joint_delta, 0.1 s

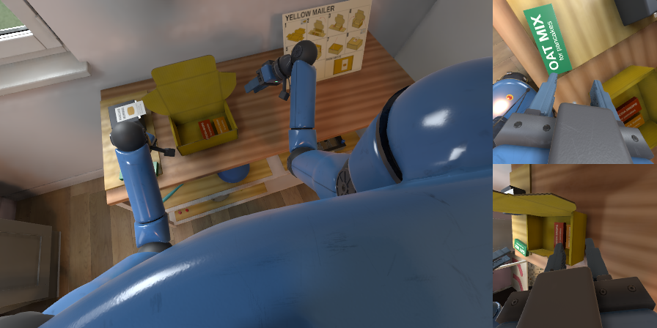R joints 25 23 99 44 -106 -8, 595 -290 186, 41 54 -73, 16 -84 -53, 34. L joints -15 11 116 -12 -108 55, 525 145 130, 34 12 -93, 69 -71 17, 55. Torso joints 644. Base. Camera 85 -25 767, 37 -18 -91, -43 -90 0

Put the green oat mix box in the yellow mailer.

L503500495497503511525 B500500500
